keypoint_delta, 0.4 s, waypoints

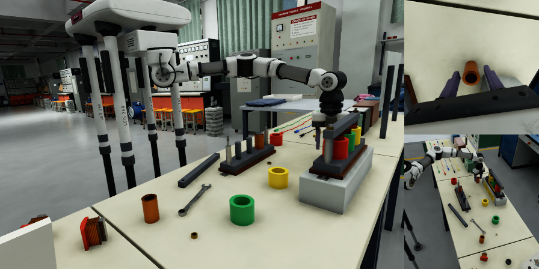R 426 271 777, 0 100 0, 91 0 -41, 55. Base. Camera 312, -2 25 97, 100 7 0

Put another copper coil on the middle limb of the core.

R500500500537500484464500516 B500500500
